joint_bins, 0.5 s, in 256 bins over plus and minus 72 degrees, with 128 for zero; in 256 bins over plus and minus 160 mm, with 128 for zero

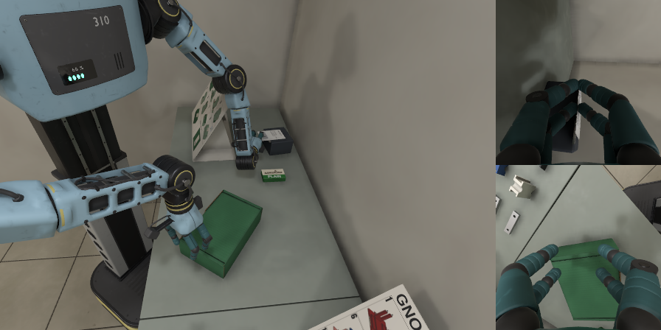R joints 70 26 -104 101 58 -72 -88, 413 -52 949, 14 -2 -99, -98 14 -14, 50, tips 19 -33 131, 19 33 131, -19 33 131, -19 -33 131. L joints 37 39 -108 54 34 -103 -16, 255 561 877, -31 94 -11, -4 10 99, 0, tips 18 6 132, 19 -6 132, -19 -8 131, -19 6 131. Torso joints 882. Base. Camera 684 -289 1524, -36 66 -66, 84 54 8

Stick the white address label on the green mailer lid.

128 128 128 127 128 127 130 114 128 128 128 128 128 128 128 128 128 128 128 128 145 132 120 157 112 112 116 0 128 128 128 128 127 128 128 128 128 128 128 128 128 128 128 128
